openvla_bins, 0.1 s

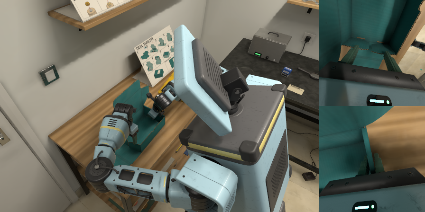R -46 53 1298, -31 36 88, 55 -68 48, 16. L -160 167 1115, 1 69 72, 82 41 -40, 74. Base. Camera 1802, 1 -70 -72

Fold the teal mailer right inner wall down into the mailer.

129 127 128 128 128 129 29 128 128 128 128 128 128 174 128 128 128
